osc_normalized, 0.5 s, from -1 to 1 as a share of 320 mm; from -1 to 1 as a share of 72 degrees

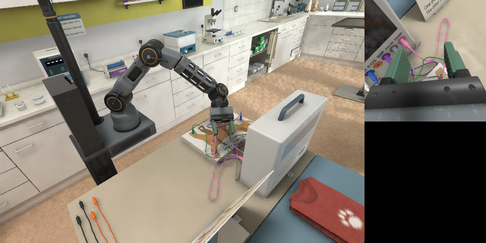R 281 -508 190, -54 -65 -53, -76 65 -1, 60. Base. Camera -221 -885 699, 49 65 -58, 75 -65 -8

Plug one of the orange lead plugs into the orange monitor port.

[-0.438, 0.175, -0.033, -0.001, 0.001, -0.501, -0.28, 0.000, 0.000, 0.000]
